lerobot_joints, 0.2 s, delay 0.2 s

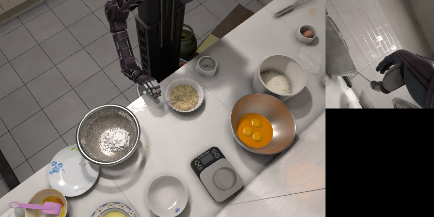R joints -42 15 18 89 3 56 2, 267 -334 74, 93 -19 -33, 37 26 89, 25, tips 13 22 104, 17 58 105, 4 61 105, -10 61 102, -23 63 92. Torso joints 820. Camera 666 -632 1106, -30 25 -92, 64 77 0
{"j1.pos": -42.1, "j2.pos": 15.2, "j3.pos": 17.7, "j4.pos": 89.0, "j5.pos": 3.3, "j6.pos": 56.2, "j7.pos": 2.4, "grip.pos": 32, "thumb_x.pos": 12.7, "thumb_y.pos": 21.7, "thumb_z.pos": 104.1, "index_x.pos": 17.5, "index_y.pos": 58.4, "index_z.pos": 104.7, "middle_x.pos": 3.6, "middle_y.pos": 61.1, "middle_z.pos": 104.8, "ring_x.pos": -10.5, "ring_y.pos": 61.1, "ring_z.pos": 102.0, "little_x.pos": -23.2, "little_y.pos": 63.1, "little_z.pos": 91.8, "t1.pos": 819.9}

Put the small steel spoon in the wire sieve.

{"j1.pos": -40.3, "j2.pos": 15.6, "j3.pos": 17.4, "j4.pos": 87.8, "j5.pos": 3.1, "j6.pos": 55.4, "j7.pos": 2.2, "grip.pos": 28, "thumb_x.pos": 12.7, "thumb_y.pos": 22.0, "thumb_z.pos": 104.9, "index_x.pos": 17.5, "index_y.pos": 56.3, "index_z.pos": 105.7, "middle_x.pos": 3.6, "middle_y.pos": 56.8, "middle_z.pos": 105.8, "ring_x.pos": -10.5, "ring_y.pos": 57.1, "ring_z.pos": 102.0, "little_x.pos": -23.2, "little_y.pos": 58.1, "little_z.pos": 91.8, "t1.pos": 819.8}
